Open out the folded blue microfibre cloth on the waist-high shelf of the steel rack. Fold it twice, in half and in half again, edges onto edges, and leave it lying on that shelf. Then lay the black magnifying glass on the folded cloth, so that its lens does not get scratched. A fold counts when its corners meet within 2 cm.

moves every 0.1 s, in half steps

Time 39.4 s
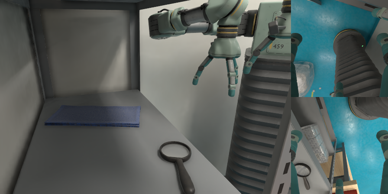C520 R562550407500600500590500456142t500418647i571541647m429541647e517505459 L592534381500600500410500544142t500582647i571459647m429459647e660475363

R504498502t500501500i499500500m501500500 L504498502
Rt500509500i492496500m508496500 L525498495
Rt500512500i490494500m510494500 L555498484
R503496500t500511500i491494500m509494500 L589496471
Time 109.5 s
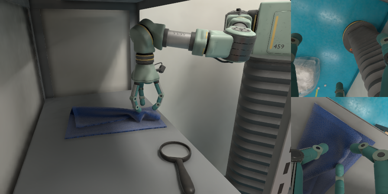C520 R500570411501600500529500404049t500467647i528516647m472516647e570517405 L641533365500600500410500544142t500582647i571459647m429459647e711475354

R497486500500502503500i502501500e497492500
R479480497498510510500e491494502
R454476492494520518500e484510509
R422482483491532529500
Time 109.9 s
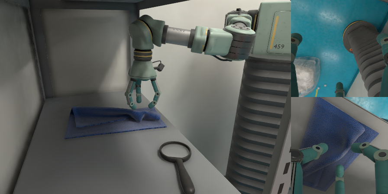C520 R495567409494600499522500402051t500466647i529517647m471517647e569516405 L641533365500600500410500544142t500582647i571459647m429459647e711475354

R400492478489540536500
R386500474487544540500
R382502473485546544500
R380504471485548544500
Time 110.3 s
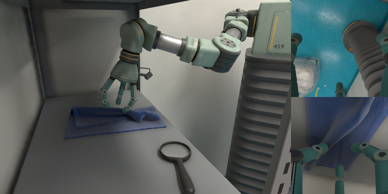C520 R474567404469595497495495400051t500466647i529517647m471517647e561526411 L641533365500600500410500544142t500582647i571459647m429459647e711475354

R380504471484548546500
R380504471484548546500
R383504471484546546500
R394502472485542541500
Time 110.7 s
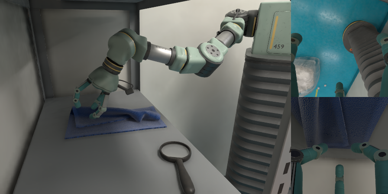C520 R452568399445583502469482407051t500466647i529517647m471517647e551531419 L641533365500600500410500544142t500582647i571459647m429459647e711475354

R411502476489536536500
R446500486491522523500
R476498497495510512500
hold
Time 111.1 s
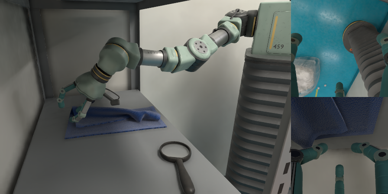C520 R441568396435576507460473412051t500466647i529517647m471517647e543528425 L641533365500600500410500544142t500582647i571459647m429459647e711475354

hold
hold
R504496502
hold
R502506506
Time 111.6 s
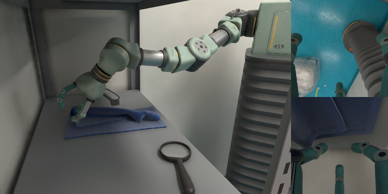C520 R441568396435576506460473412051t500466647i529517647m471517647e543528425 L641533365500600500410500544142t500582647i571459647m429459647e711475354

R505524512500500497500
R505540515
R505542512500500497500
R504530507
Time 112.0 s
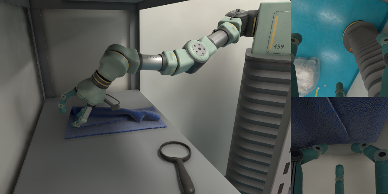C520 R441575397436577507460474412051t500466647i529517647m471517647e542530427 L641533365500600500410500544142t500582647i571459647m429459647e711475354

hold
hold
hold
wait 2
R507496505
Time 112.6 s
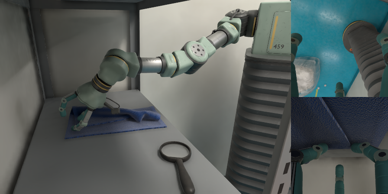C520 R441577397436577507459474412051t500466647i529517647m471517647e541531427 L641533365500600500410500544142t500582647i571459647m429459647e711475354

R508494506
hold
hold
hold
R505496503t500504500i497498500m503498500
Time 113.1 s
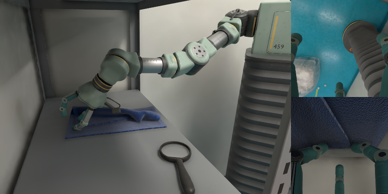C520 R442577398436577507459474412051t500467647i529517647m471517647e542531427 L641533365500600500410500544142t500582647i571459647m429459647e711475354

R507496502t500505500i495498500m504497500
R507498502t500505500i495498500m504497500
R508498503t500505500i495498500m504497500
Rt500505500i496497500m505498500
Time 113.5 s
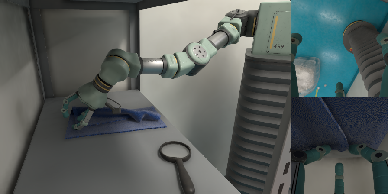C520 R442577398436577507460474412038t500473647i523514647m476513647e543532427 L641533365500600500410500544142t500582647i571459647m429459647e711475354

R508498503t500505500i496497500m505498500
Rt500505500i496497500m505498500
R508498503t500505500i495497500m504497500
R508498503t500505500i495497500m504497500
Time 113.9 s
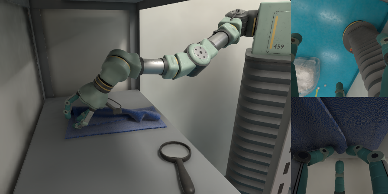C520 R443577398436577507459474412026t500480647i518511647m482511647e543533426 L641533365500600500410500544142t500582647i571459647m429459647e711475354

Rt500505500i495497500m505497500
R508498503t500505500i495497500m505497500
R507498505t500505500i495497500m505497500
Rt500505500i495497500m505497500
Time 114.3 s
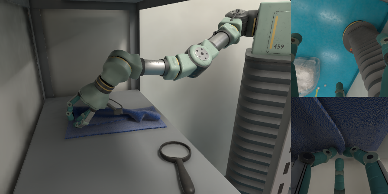C520 R443578398436577507459474412013t500486647i513507647m487507647e544533426 L641533365500600500410500544142t500582647i571459647m429459647e711475354

R505498503t500505500i495497500m505497500
R507498502t500505500i495497500m505497500
R508500503t500505500i494497500m505497500
Rt500506499i494496499m505497499
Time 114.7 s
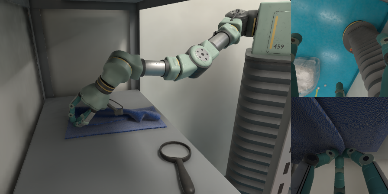C520 R444578398436577507460474412003t500490648i509506648m493504647e545534426 L641533365500600500410500544142t500582647i571459647m429459647e711475354

R507498505t500507499i493495498m506497499
Rt500508499i497497498m505497500
R506494500t500503498m505497499
R502480493t500507497i492494496m504497498
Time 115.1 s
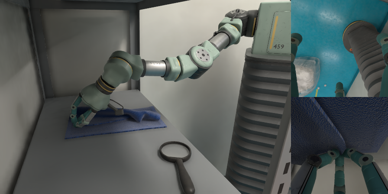C520 R444578398436577507459474412001t500491648i509507649m496502648e545535425 L641533365500600500410500544142t500582647i571459647m429459647e711475354

R497464484t500510495i487490493m509495494
R492452481t500514493i483489490m512493491
R493452482i483488490m513493491
R498464489
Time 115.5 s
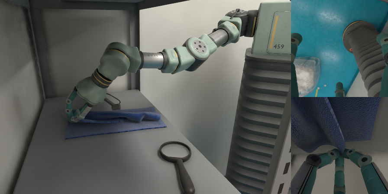C520 R442571394436577507459474412000t500492648i507507649m496502647e542528426 L641533365500600500410500544142t500582647i571459647m429459647e711475354

hold
hold
R504496505
hold
hold
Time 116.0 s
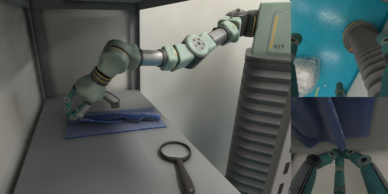C520 R442570393436577507459474412000t500492648i507507649m496502647e541525426 L641533365500600500410500544142t500582647i571459647m429459647e711475354

hold
R506496500489500496500
R506498495477502491500
R503500492466502487500
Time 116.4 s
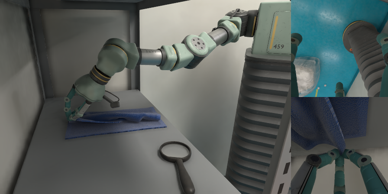C520 R442571392439579500458468415000t500492648i507507649m496502647e541525426 L641533365500600500410500544142t500582647i571459647m429459647e711475354

R503500492461502486500
R503500492461502486500
R504500489461502486500
R504500489460504487500
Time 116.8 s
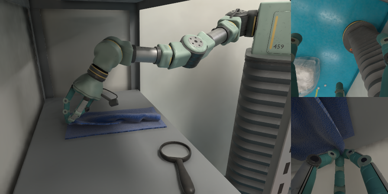C520 R442572389446582482453453425000t500493648i507507649m496503647e540525427 L641533365500600500410500544142t500582647i571459647m429459647e711475354

R504502489460504487500
R505512485462510490500
R507520481471514494500
R508516485482512497500
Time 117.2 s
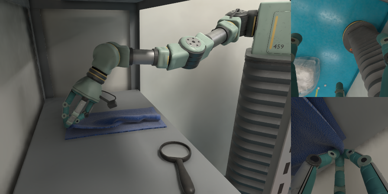C520 R442574386449580468446441440000t500493648i507507649m497503647e539526428 L641533365500600500410500544142t500582647i571459647m429459647e711475354

hold
R506498500497502500500
hold
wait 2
R504494505
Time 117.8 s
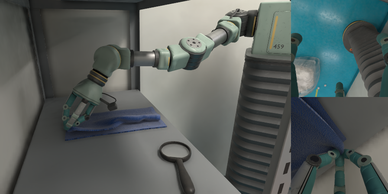C520 R443575385449579467444440442000t500493648i507507649m497503647e540527427 L641533365500600500410500544142t500582647i571459647m429459647e711475354

R503492503t500506496i492492493m505497495
R504488502t500492499i505500497m492504499
R504488502t500484499i514505498m483509500
R505486503t500484499i515506498m483510501
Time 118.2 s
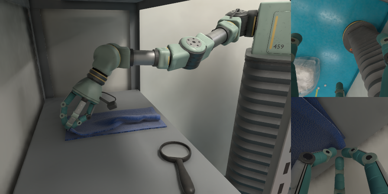C520 R442574385449579467444440442017t500482647i514508646m487508646e540526427 L641533365500600500410500544142t500582647i571459647m429459647e711475354

R505486503i511506500m488507501
R505482503
R505474503
R503452503
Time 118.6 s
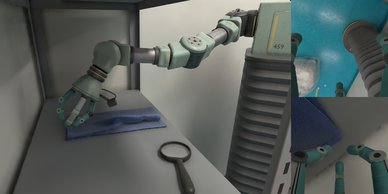C520 R443571385449579467444440442034t500475646i522513646m479513647e540526427 L641533365500600500410500544142t500582647i571459647m429459647e711475354

R507434505500498503500
R526428512504494499500
R552442521512486495500
R579466527521480490500
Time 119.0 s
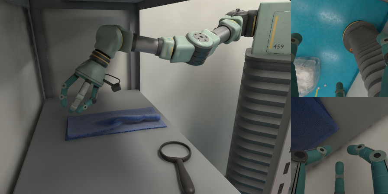C520 R448560387452581467447443437034t500475646i522513646m479513647e544522422 L641533365500600500410500544142t500582647i571459647m429459647e711475354

R592490534525476486500
R601506535528474484500
R601510537528472484500
R603512538528472484500
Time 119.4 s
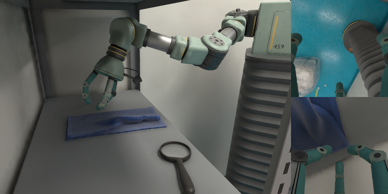C520 R465561393464590474454459421034t500475646i522513646m479513647e553525415 L641533365500600500410500544142t500582647i571459647m429459647e711475354

R602512539530472482500
R603512538530472482500
R602510536531472484500
R602510536531472484500
